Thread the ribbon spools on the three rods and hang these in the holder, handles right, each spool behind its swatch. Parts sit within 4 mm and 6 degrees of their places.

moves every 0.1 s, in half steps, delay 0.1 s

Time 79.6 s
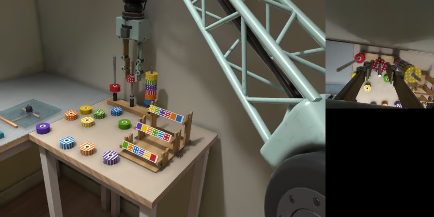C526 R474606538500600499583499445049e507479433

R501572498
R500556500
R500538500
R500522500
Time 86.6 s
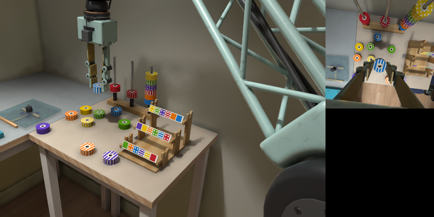C526 R448598498499600499583500445050e491450409

R549444578
R549444576
R549446576
R550452580
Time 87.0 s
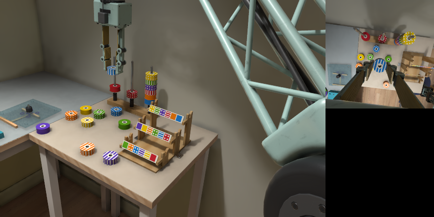C526 R458585515499600499583500445050e499453415

R551462583
R550478580
R547490572
R535500553
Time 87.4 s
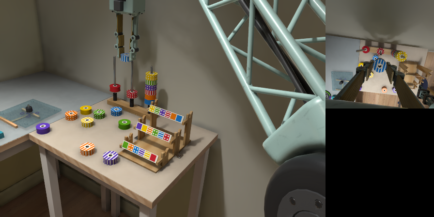C526 R469577532500600498583500445050e506462423

R519504533
R507504516
hold
hold
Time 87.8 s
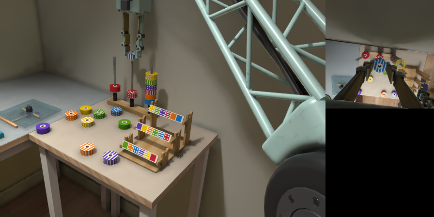C526 R474577538500600499583500445050e508469428

hold
R498508499
R498516499
R500522500
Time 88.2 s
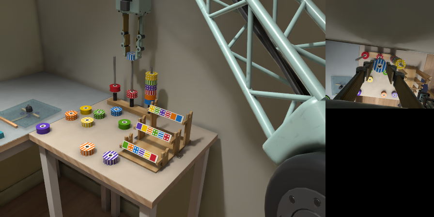C526 R473578538500600500583500445050e508468428

R500522500
R500524500
R500530500
R500544500
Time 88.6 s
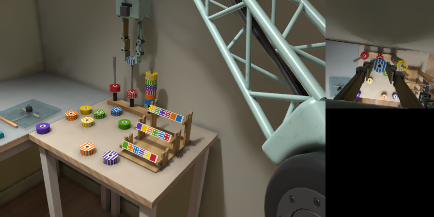C526 R473583538500600500583500445050e508470429

R500560500
R500572500
R500576500
R500580500
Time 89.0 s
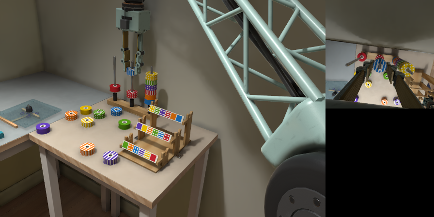C526 R473597538500600499583499445050e507475431

R500578500
R500562500
R500550500
R500532500
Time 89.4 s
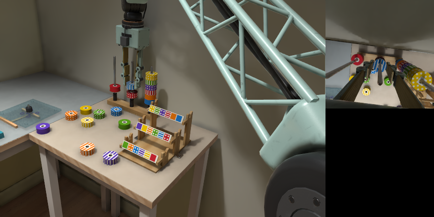C526 R473613538500600499583500445050e506482434

R500520500
hold
hold
R500502500500500500514
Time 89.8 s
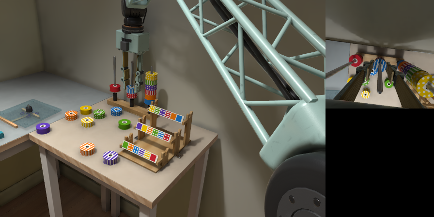C526 R473616538500600500583500445050e506484435

hold
hold
hold
hold
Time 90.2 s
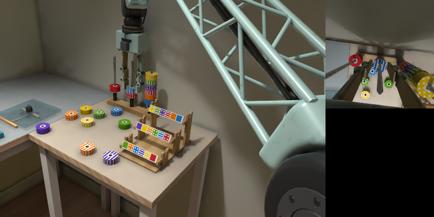C526 R473616538500600500583500445065e506484435

R500498500
hold
hold
hold
R494500489
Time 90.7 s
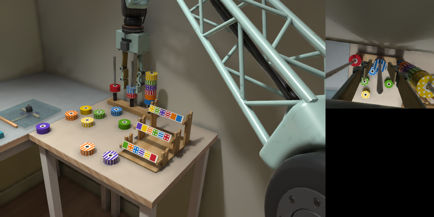C526 R473616538500600500583500445064e506484435

R485500477
R472500457500502500500
R459500445500508500496
R448502442501520498500
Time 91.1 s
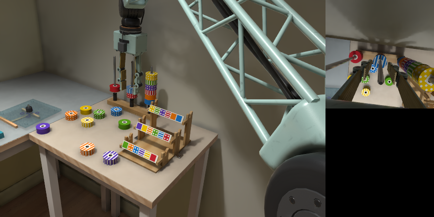C526 R470617533500600500583500444064e504480432

R440510450501530498500
R431520464498534499500
R427526477497536501500
R424534485497536501500
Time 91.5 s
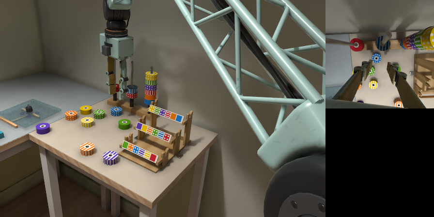C526 R457618522500600501570501429060e495475427

R428536486499534502500
R444544490500534500500
R464552494499532502500
R482546497501524503500
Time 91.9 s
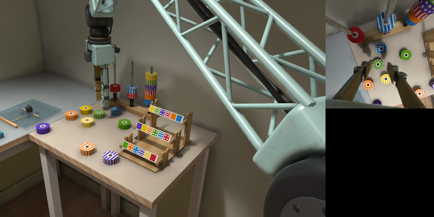C526 R442627519501600500548499412060e486484427

R494530500501514503500
R498512499501506503500
hold
R502500501
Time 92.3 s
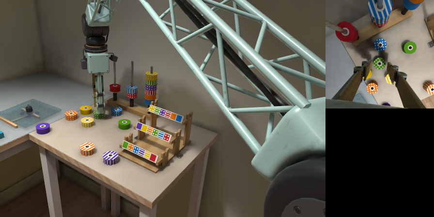C526 R440634519501600500537499407060e484489428

hold
R500502500
R500506500
R500514500
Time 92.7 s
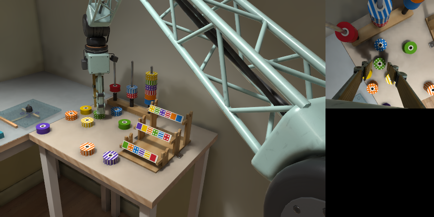C526 R440634519500600500537500407060e484489428

R500524500
R500528500
R500524500
R500516500
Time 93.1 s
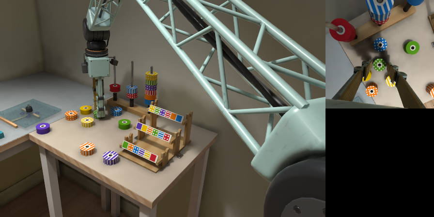C526 R440639519500600499537499407060e484492429

hold
hold
hold
R500500500500500500487
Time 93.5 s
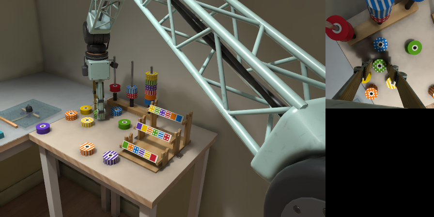C526 R440641519500600500537500407060e483493430

hold
hold
hold
hold
